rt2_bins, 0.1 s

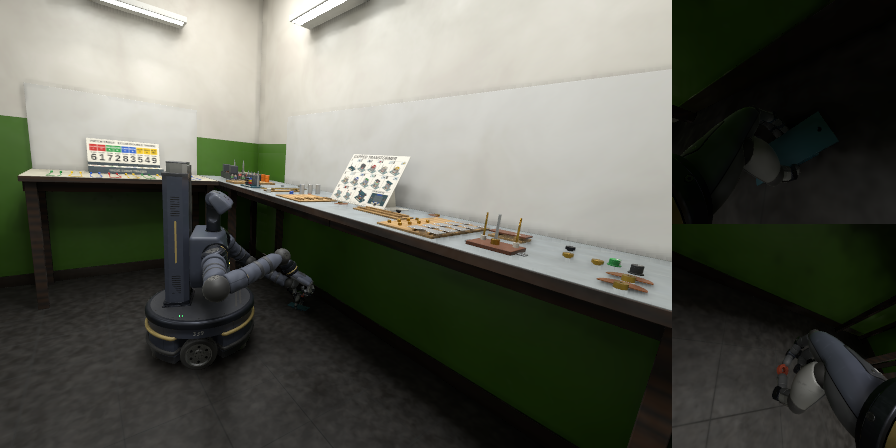R 452 -393 414, 0 0 -100, 99 -14 0, 5, tips 18 31 106, 18 59 108, 6 44 68, -10 41 61, -22 40 55. L 597 304 20, 1 1 -100, -68 -73 -1, 52, tips 15 -13 124, 24 -80 125, 6 -80 125, -10 -41 58, -21 -41 53. Base. Camera 134 -1676 1025, 32 93 -19, 95 -31 8

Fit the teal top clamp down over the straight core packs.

0 128 128 128 128 128 128 249 128 128 128 128 128 128 128 128 128 128 128 128 128 128 128 129 128 131 128 128 128 155 128 128 128 128 128 128 128 128 128 128 128 128 128 128 128 128 128 128
